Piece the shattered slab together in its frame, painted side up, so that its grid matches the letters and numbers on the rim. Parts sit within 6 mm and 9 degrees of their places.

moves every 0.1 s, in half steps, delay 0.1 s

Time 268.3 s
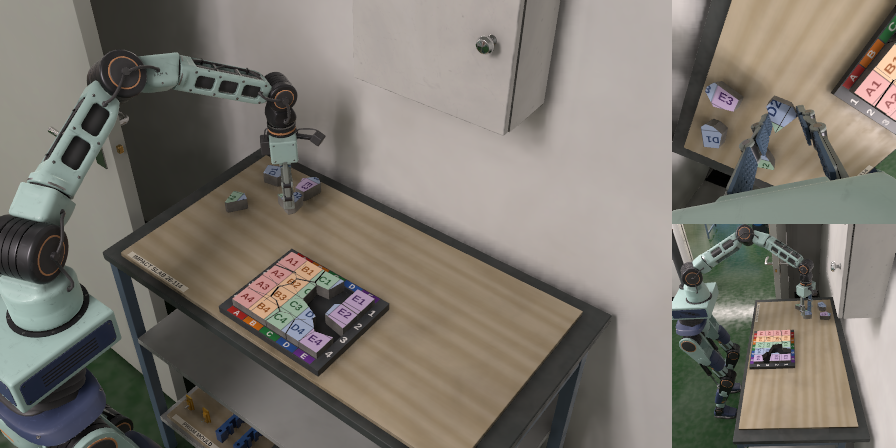C540 R465788613500600501510501401045e394681577

R526498390e511466473
R527498387498502501500e518470469
R527500387498502501500
R528500389
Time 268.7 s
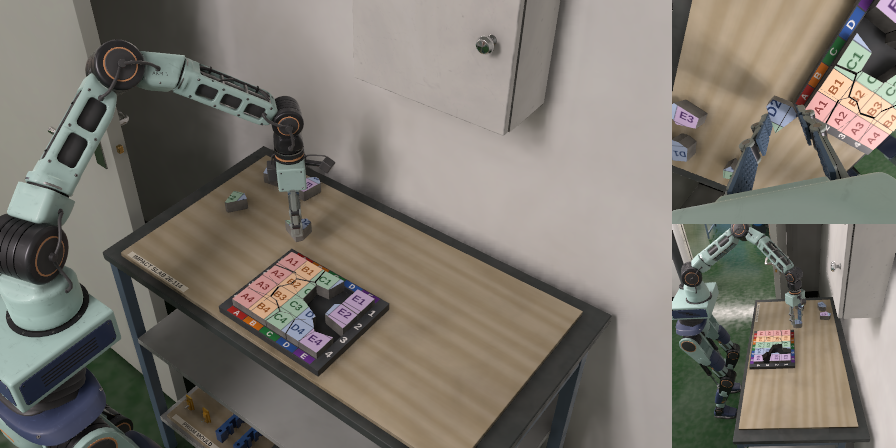C540 R471788589500600501509501400045e398674570

R527498387
R527498387500502500500
R526500390
R524500391497502499500e533492466
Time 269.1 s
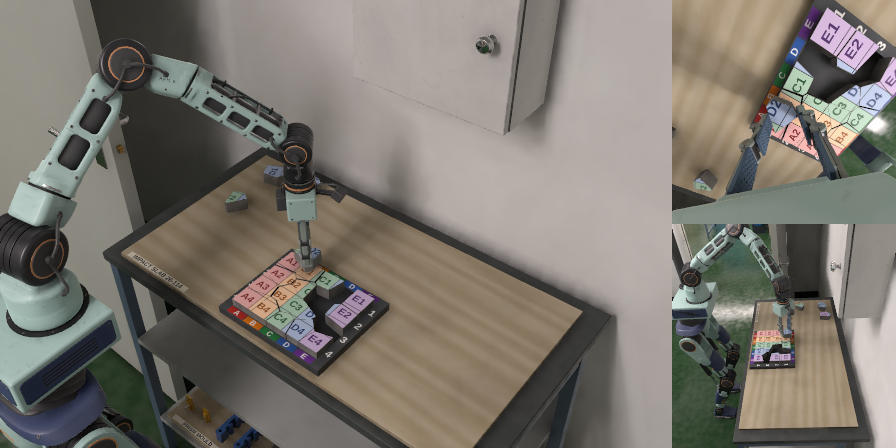C540 R477788564500600502508502400045e405669561

R523502399497502499500e529498471
R519504419e527500473
R513504446
R507502474
